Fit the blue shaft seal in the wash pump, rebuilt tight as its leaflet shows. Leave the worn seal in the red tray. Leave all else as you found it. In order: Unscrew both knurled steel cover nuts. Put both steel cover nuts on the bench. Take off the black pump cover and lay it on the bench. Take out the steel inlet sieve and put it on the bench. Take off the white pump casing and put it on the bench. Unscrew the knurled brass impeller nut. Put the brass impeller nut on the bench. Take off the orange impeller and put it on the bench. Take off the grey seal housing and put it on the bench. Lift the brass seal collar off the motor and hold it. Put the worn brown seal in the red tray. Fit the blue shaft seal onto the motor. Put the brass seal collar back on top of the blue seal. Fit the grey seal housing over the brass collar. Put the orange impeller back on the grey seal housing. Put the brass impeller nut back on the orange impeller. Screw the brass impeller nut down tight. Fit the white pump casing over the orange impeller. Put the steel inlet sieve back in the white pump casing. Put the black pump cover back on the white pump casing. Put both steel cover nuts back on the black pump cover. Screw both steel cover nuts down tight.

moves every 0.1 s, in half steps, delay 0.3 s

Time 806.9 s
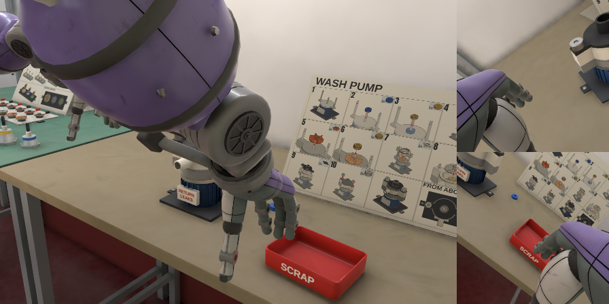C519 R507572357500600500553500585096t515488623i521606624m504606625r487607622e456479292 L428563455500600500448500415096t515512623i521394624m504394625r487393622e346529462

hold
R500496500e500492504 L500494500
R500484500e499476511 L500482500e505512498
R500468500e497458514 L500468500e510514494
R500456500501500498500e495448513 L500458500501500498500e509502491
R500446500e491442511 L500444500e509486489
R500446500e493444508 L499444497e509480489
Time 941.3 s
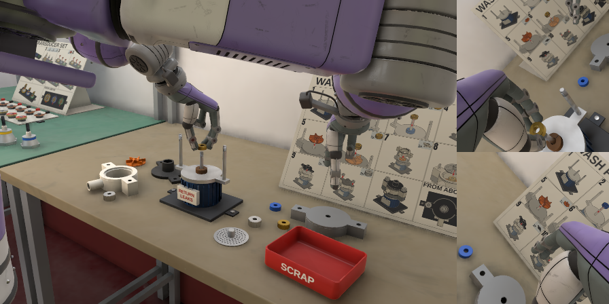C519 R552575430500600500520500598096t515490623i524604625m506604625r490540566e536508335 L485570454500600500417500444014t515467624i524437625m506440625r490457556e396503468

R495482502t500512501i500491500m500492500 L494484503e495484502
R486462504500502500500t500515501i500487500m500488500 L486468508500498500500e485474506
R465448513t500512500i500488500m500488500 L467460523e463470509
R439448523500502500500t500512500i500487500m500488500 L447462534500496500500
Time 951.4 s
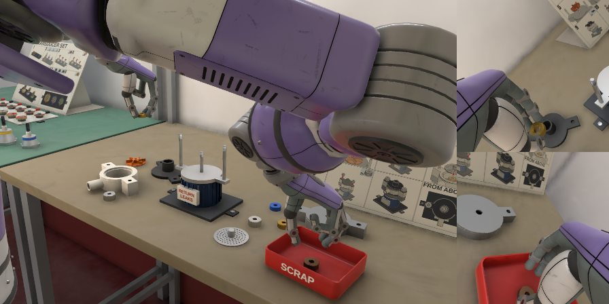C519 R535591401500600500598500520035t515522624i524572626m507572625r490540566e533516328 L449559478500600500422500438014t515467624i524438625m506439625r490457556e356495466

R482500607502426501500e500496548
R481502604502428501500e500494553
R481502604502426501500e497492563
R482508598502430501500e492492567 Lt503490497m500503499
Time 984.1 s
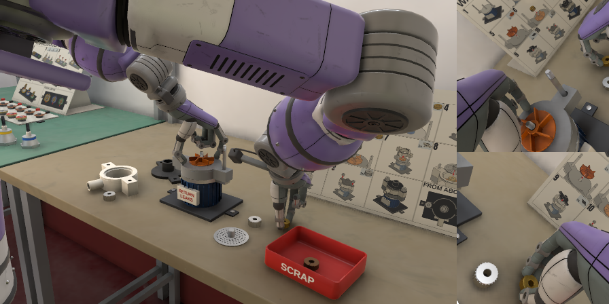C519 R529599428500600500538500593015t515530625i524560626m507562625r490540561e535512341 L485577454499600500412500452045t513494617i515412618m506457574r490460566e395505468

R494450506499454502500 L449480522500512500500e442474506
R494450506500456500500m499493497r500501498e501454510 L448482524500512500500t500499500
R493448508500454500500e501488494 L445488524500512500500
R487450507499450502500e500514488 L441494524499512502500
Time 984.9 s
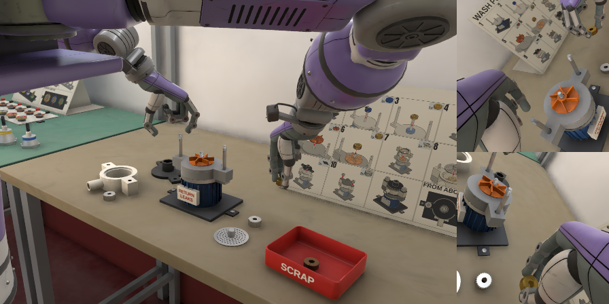C519 R526576430500600500468500595015t515530625i524559626m506562625r490542556e536496341 L466566463500600501405500468040t515491616i515415617m506457574r490460566e370495469

R441454536500422500500 L410532539498522499500
R434472541500422500500e476502596 L418552537499522502500
R431486542498424499500e467502605 L435566530499520502500
R430496543498424499500e455506610 L454580520500520500500
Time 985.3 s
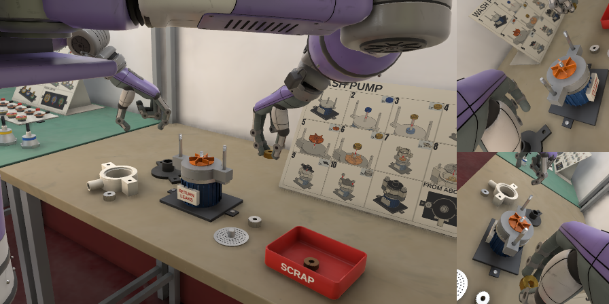C519 R515562436500600501420500561015t515530625i524559626m506562625r490542556e535498352 L445569472500600501401500484040t515491616i515415617m506457574r490460566e351495464

R430504543500426500500e443512610 L473582512500518500500
R428510542500426500500e430514612 L487566507502514501500
R432518540500426500500e417518607 L494544503502508501500
R438530537500428500500e406522603 L498522499
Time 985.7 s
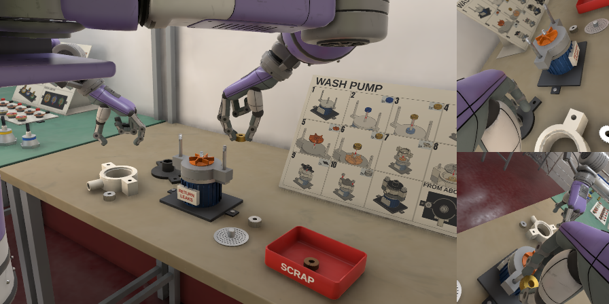C519 R502560444500600500401500516015t515530625i524559626m506562625r490542556e526499375 L435583476500600500400500496040t515491616i515416617m506457574r490460566e348499463

R450536532501434498500 L500504500
R469538519499450497500
R487530507499468497500
R497518501501484498500
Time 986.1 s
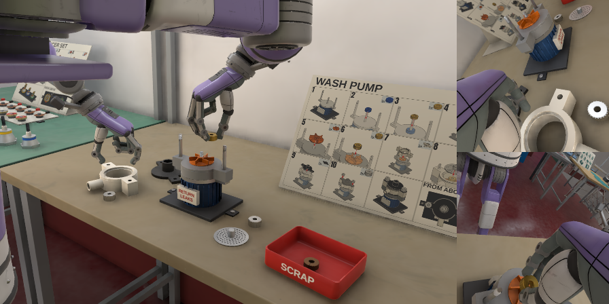C519 R488565452499600500407499463015t515530625i524559626m506562625r490542556e506504396 L433591477500600501400500502040t515491616i515416617m506457574r490460566e350502463

hold
hold
hold
hold
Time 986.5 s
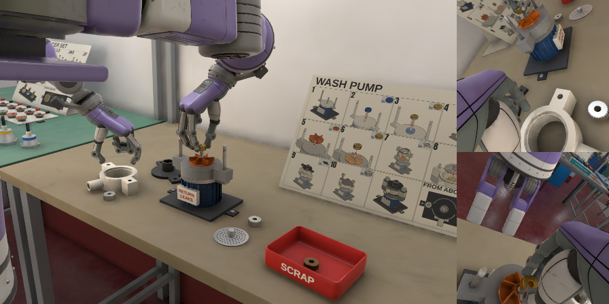C519 R485570454500600500417500444015t515530625i524559626m506562625r490542556e499506401 L433591477500600501400500501040t515491616i515416617m506457574r490460566e350502463

Lt501503503i501496504m500500507
Lt503510507i504488508m499494526
Lt502516507i505483507m498469544
Lt501516504i506486503m501445540
Lt500511501m501446522
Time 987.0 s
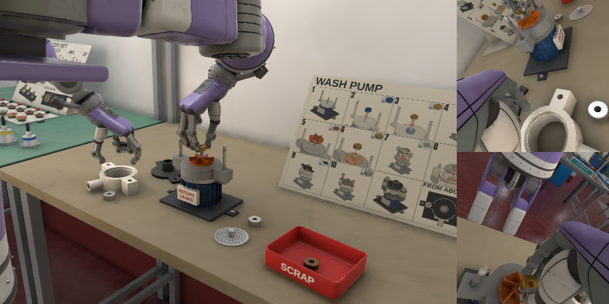C519 R485570454500600500417500445015t515530625i524559626m506562625r490542556e499506401 L433591477500600501400500501043t515493618i516412620m506457580r490460566e350502463

Lt498505499i503499500m500467504
Lm500487500
Lm500495500
L500502500m500498500
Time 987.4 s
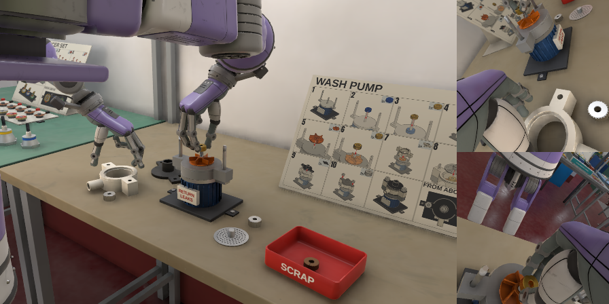C519 R485570454500600500417500445015t515530625i524559626m506562625r490542556e499506401 L433591477500600501400500501096t517511623i522395624m506401626r490460566e350502463

R501502498 L499504497500502500500
R504502497 L499508497
R504504497 L499510497
R501504498 L500512500
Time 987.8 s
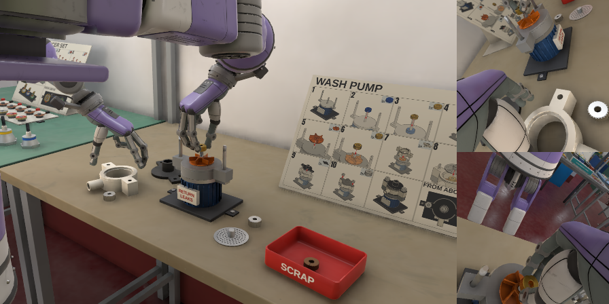C519 R485570454500600500417500445015t515530625i524559626m506562625r490542556e499506401 L433591477500600501400500502096t515512623i524395624m506394626r490460566e350502463

R500508500 L500512500
R500508500 L500510500
R500510500 L500510500
R500508500 L500512500
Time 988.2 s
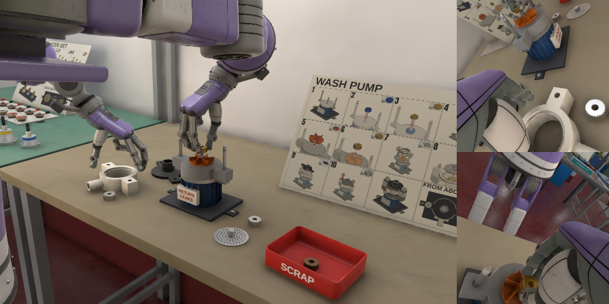C519 R486571453500600500417500445015t515530625i524559626m506562625r490542556e499507400 L433593476500600501400500502096t515512623i524395624m506393626r490460566e351503464

R500506500 L500512500
L500510500
L500510500
L500512500
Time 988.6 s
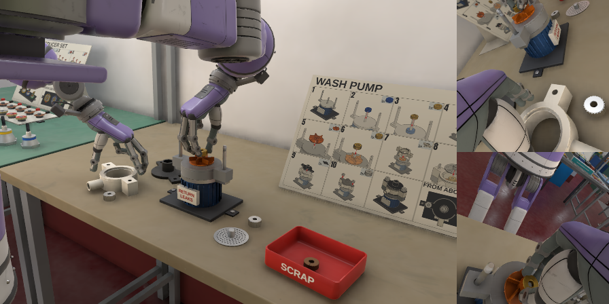C519 R486573453500600500417500445015t515530625i524559625m506562625r490542556e499508401 L433595476500600501400500502096t515512623i524395624m506393626r490460566e351504464

L500512500
L500510500
L500506500
hold
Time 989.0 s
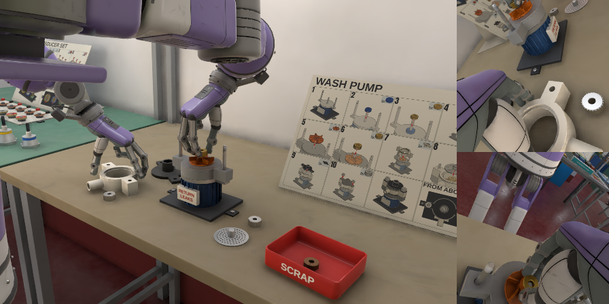C519 R486573453500600500417500445015t515530625i524559625m506562625r490542556e499508401 L433598476500600501400500502096t515512623i524395624m506393626r490460566e352505464

hold
hold
hold
R500502500500506500500t502515496i498493498r500501500
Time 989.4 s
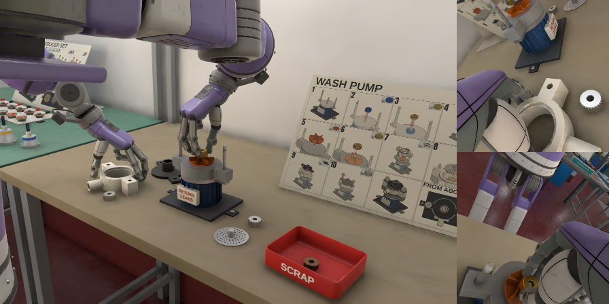C519 R486573453500600500417500445015t515530625i524559625m506562625r490542556e499508401 L433599476500600501400500502096t515512623i524395624m506393626r490460566e353506464

R500502500500514500500t502516495i498492497m500493497
R500502500500524500500m500492497
R500502500500538500500
R500502500500566500500e569494447
R502502501500594500500
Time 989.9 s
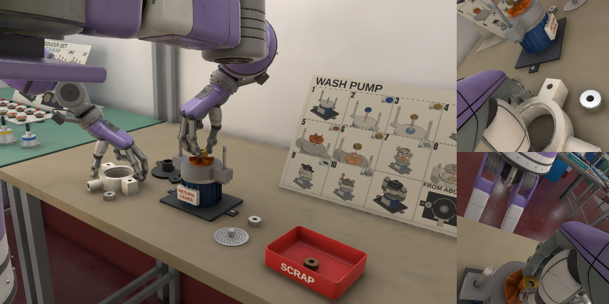C519 R486573453500600500412500453015t515530625i524559625m507562625r490543556e502508398 L433599476500600501400500502096t515512623i524395624m506393626r490460566e353506464

R502502501502608501500e589486410
R503502499501612503500
R503500499501602503500e556468428
R504502500502594501500
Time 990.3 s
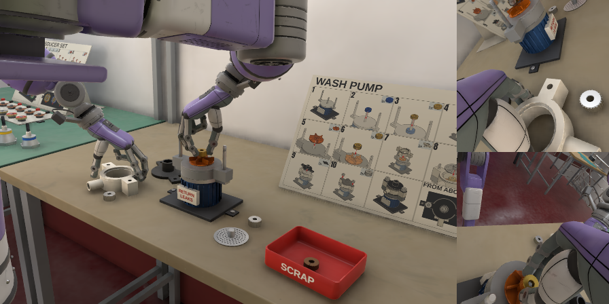C519 R486573453501600500402501521015t515531625i524559625m507562625r490543556e518506384 L433599476500600501400500502096t515512623i524395624m506393626r490460566e353506464

R502502501502578501500e519438474
R503500499502556501500
R503500499502542501500e493438508
R502502501500536500500
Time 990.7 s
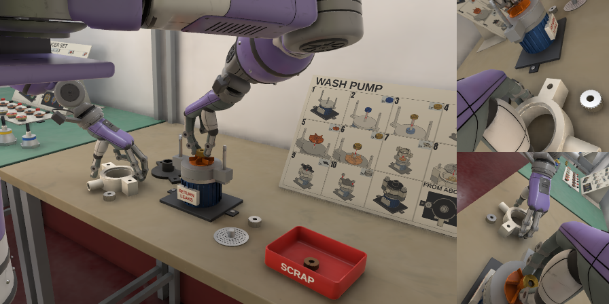C519 R486573453501600500429500571015t515531625i524560625m507562625r490543556e526497374 L433599476500600501400500502096t515512623i524395624m506393626r490460566e353506464

R503502499500536500500
R504502497500536500500e478446522
R500502496497540501500t501514496e500494500
R499502497497550501500t501515495e526554473
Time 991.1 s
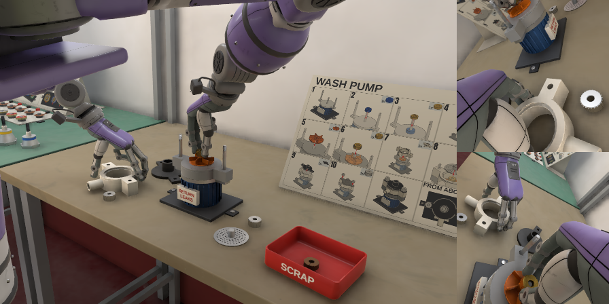C519 R486573453500600501453500588015t515531625i524560625m507562625r490543556e523483377 L433599476500600501400500502096t515512623i524395624m506393626r490460566e353506464

R503502499500560500500t502515496
R504502497501568498500t503515496m499490496
R503502499499584497500
R503502499500600500500
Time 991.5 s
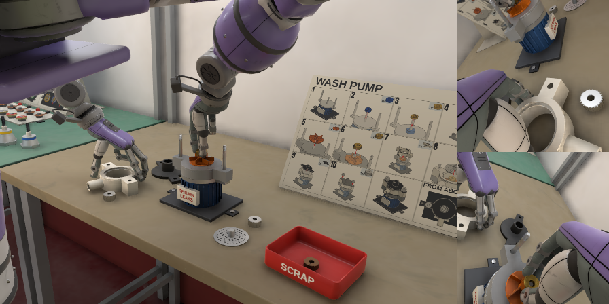C519 R485573453499600500486500599015t514531624i524560625m507563626r490543556e526489374 L433599476500600501400500502096t515512623i524395624m506393626r490460566e353506464

R504502497500610500500e464536553
R504502497498612499500
R504502497499610497500e440530570
R502502497499612497500
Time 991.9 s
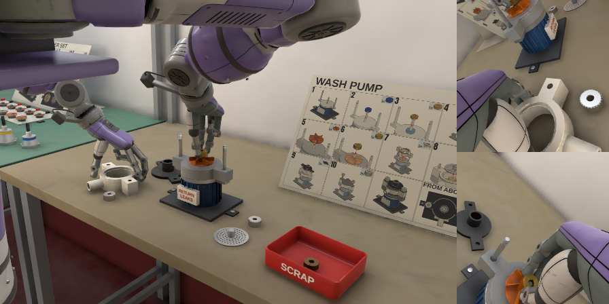C519 R486573454499600501552500586015t515531625i524560625m506563625r490543556e522498380 L433599476500600501400500502096t515512623i524395624m506393626r490460566e353506464

R500502496498592499500e442518555
R500502496498568499500
R500502496498538499500
R500502496498514499500
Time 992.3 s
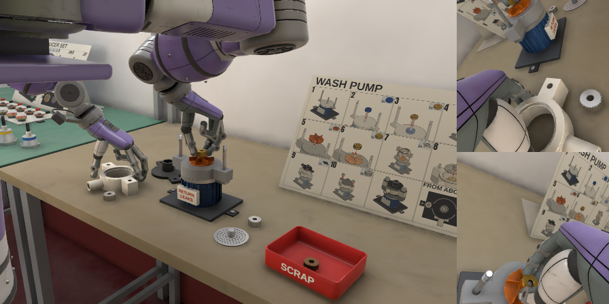C519 R486573454500600501596500527015t517531625i524560625m506562625r490543556e510504393 L433599476500600501400500502096t515512623i524395624m506393626r490460566e353506464

Rt499515495m500492497
hold
R501500498500500500500
hold
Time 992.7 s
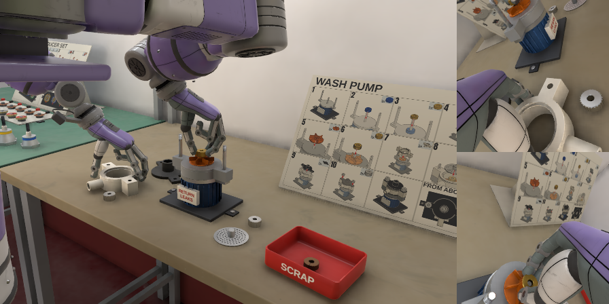C519 R486573454501600500600499509015t517531625i524560625m506561625r490543556e507505396 L433599476500600501400500502096t515512623i524395624m506393626r490460566e353506464

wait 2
Rt498515496i499492498m499493497
R499500497499494502500t499507498i500496499m500497499
R500502496499488502500t501500500i499500500m501500500
R500502496499478502500t500499500i499501500m500501500
R499502497500464500500t499499500i499502500m500502500
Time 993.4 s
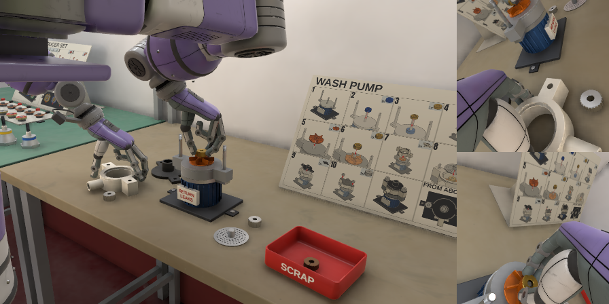C519 R486573454501600500600499510016t516530625i524560626m506562625r490543556e507505396 L433599476500600501400500502096t515512623i524395624m506393626r490460566e353506464

R500502500500434500500t499498500i500502500m500502500
R500500500500404500500t499497500i500503500m500503500e556468449
R500500500499390502500t499495499i500506499m500505500r500498504
R498498499499384502500t498497499r500497506e560464430
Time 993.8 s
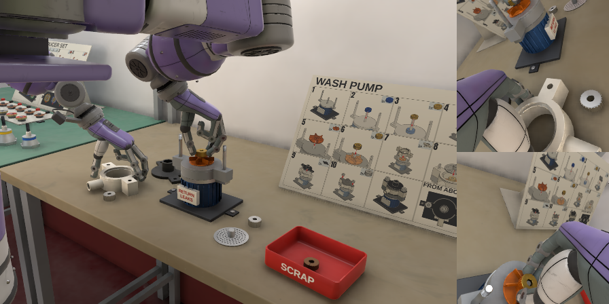C519 R486573453501600500596499529020t517528625i524563626m507563625r490543556e512503392 L433599476500600501400500502096t515512623i524395624m506393626r490460566e353506464

R498500499500384500500r500498507
R498498499502388501500t499501500i500501500r500499506e539466442
R501500498501398503500r500500504
R500496500501412503500e506450485
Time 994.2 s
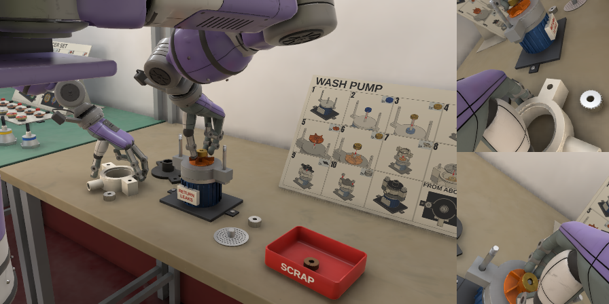C519 R486573453501600499548500588030t516524624i524569625m507568625r490540561e523496379 L433599476500600501400500502096t515512623i524395624m506393626r490460566e353506464

R497498501501424503500
R499496502503438502500
R503496504503456502500e488472514
R503496504502462501500
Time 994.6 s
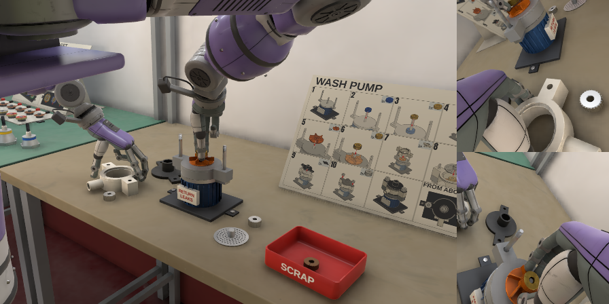C519 R486574453501600499480501598029t515525624i524569625m507569625r490540566e525486375 L433599476500600501400500502096t515512623i524395624m506393626r490460566e353506464

R501498503500462500500
R500500500500462500500e521574475
R500500500500458500500e514582478
R500500500500438500500e501594494
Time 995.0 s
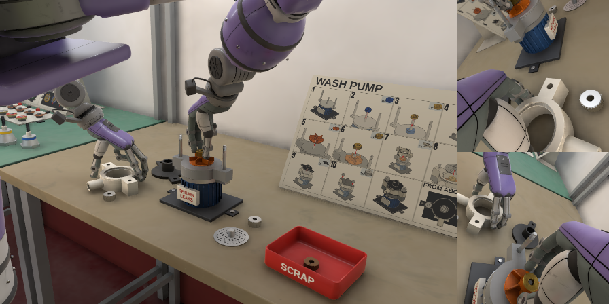C519 R486573453500600500450500586029t515525624i524569625m507569625r490540566e525488375 L433599476500600501400500502096t515512623i524395624m506393626r490460566e353506464

R502500501500418500500
R503502499500404500500
R499498502502392501500
R497500501500388500500
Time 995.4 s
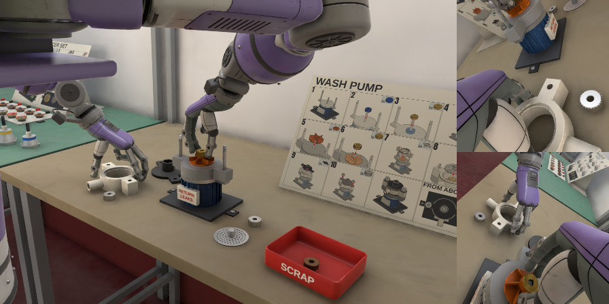C519 R486573453500600500421500561029t515525624i524569625m507569625r490540566e525505375 L433599476500600501400500502096t515512623i524395624m506393626r490460566e353506464

R497502501500388500500e402500601
R497500501499404497500
R499498502500426496500
R502500501500456496500
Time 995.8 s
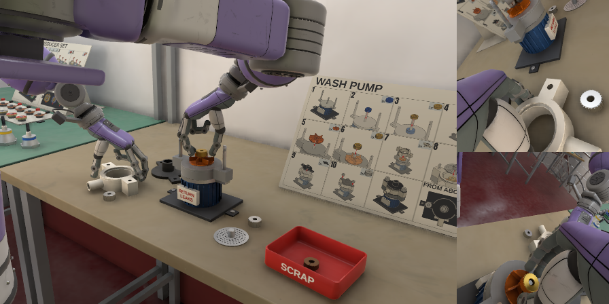C519 R486573453499600500401499488029t515525624i524569625m507569625r490540566e510510392 L433599476500600501400500502096t515512623i524395624m506393626r490460566e353506464

hold
R502498501499496497500
R502500501
hold
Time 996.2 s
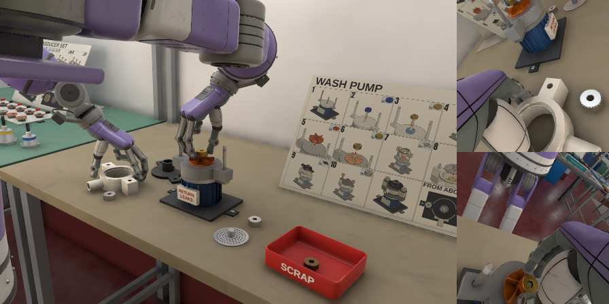C519 R486573453498600500416499445029t515525624i524569625m507569625r490540566e499510400 L433599476500600501400500502096t515512623i524395624m506393626r490460566e353506464

hold
Rt500505500i500496500m499494500
hold
R500500500501502498500i500496500m500494500
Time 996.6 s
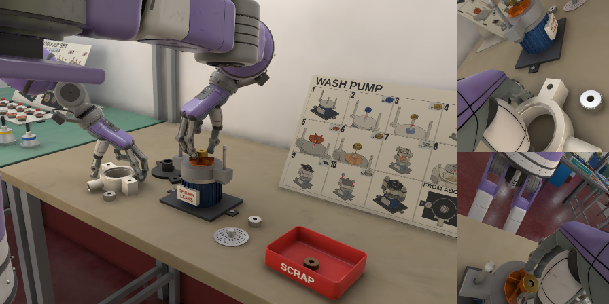C519 R486573453499600500417499445029t515525624i524569625m507569625r490540566e498509401 L433599476500600501400500502096t515512623i524395624m506393626r490460566e353506464

R500500500500504500500i500496500m500494500
R500498500500506500500t500499500i500496500m500497500
R500500500500510500500i500495500m500500499
R502500501500520500500i500495500
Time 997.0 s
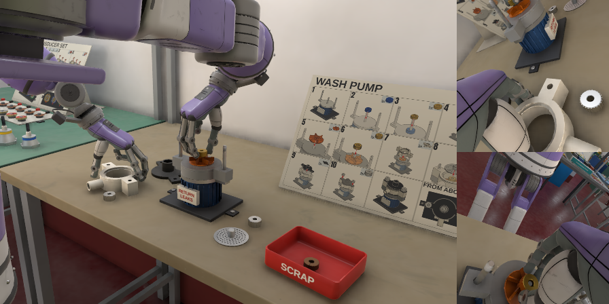C519 R486573454500600500416500446020t515529624i524565625m506563626r490540566e499509400 L433599476500600501400500502096t515512623i524395624m506393626r490460566e353506464

R502500501500536500500t500505499i500499499m500496498
R502500501500566500500t500510498i499497498m500493498r500500498e572498444
R502502501500596500500t501515496i498494497m500491497r500500497
R503500499500610500500i498493498r500500497
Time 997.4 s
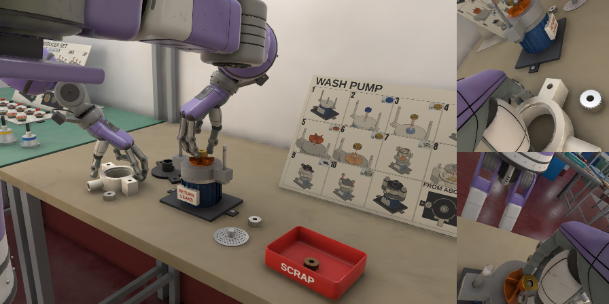C519 R486573454500600500411500455019t515527624i524561626m506562625r490540566e504510397 L433599476500600501400500502096t515512623i524395624m506393626r490460566e353506464

R501500498502610501500t502513496r500500497e577484408
R501500498503602502500m499492497r500500497
R501500498502594501500r500500497e542450446
R501500498501580503500r500501497
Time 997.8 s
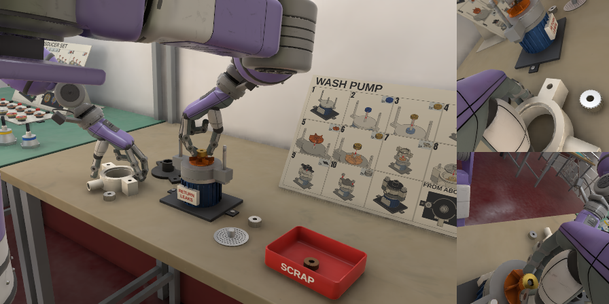C519 R486573454501600500402501521016t514530624i523562625m507561625r490540562e521508380 L433599476500600501400500502096t515512623i524395624m506393626r490460566e352506464

R501500498501566503500e512440486
R501500498502554501500
R500500500500548500500r500501498e493438512
R499500497499548502500
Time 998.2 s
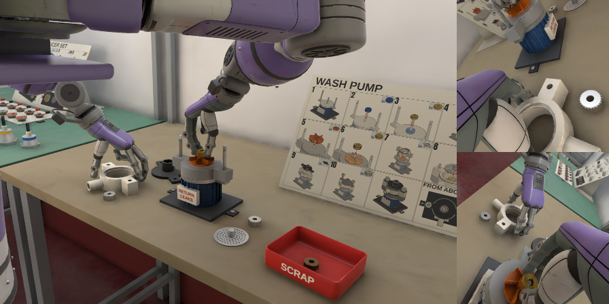C519 R486573454501600500434500575016t515530624i523562625m506560625r490541559e527497372 L433599476500600501400500502096t515512623i524395624m506393626r490460566e353506464

R499500497499552502500
R499500497500558500500m500492497r500501499
R498500499500564500500
R498500499500574500500e495538509
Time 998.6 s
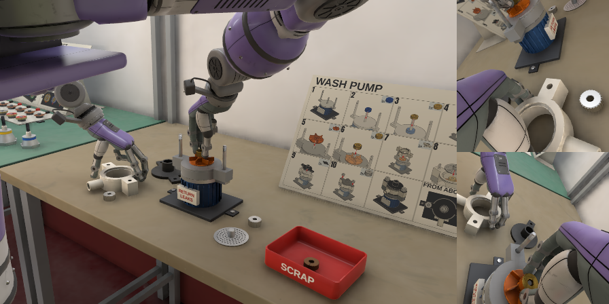C519 R486573454500600500465500594016t515530624i523562625m506560625r490542556e526489374 L433599476500600501400500502096t515512623i524395624m506393626r490460566e352506464

R498500499500592500500
R498500499500606500500e466534548
R500500500500612500500
R500500500498610499500e442530571
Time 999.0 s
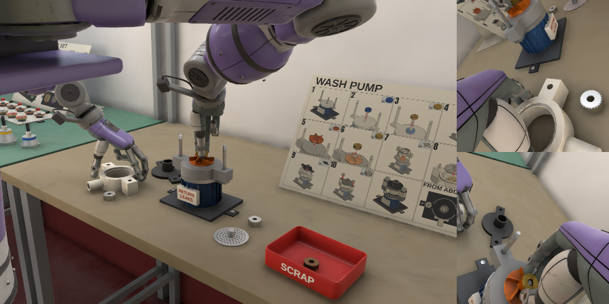C519 R486573454500600500514500599016t515530624i523562625m506560625r490543556e526497375 L433599476500600501400500502096t515512623i524395624m506393626r490460566e353506464

R498500499498610499500
R498500499498600499500e436530561
R498500499498580499500
R498500499498556499500
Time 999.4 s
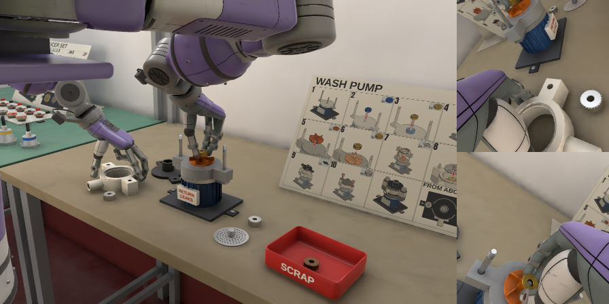C519 R486573454499600501581500558016t515530624i523561625m506560625r490543556e515504388 L433599476500600501400500502096t515512623i524395624m506393626r490460566e353506464

R498500499498528499500
hold
Rt502511497i500495499
Rt502509498i500497499m499494497
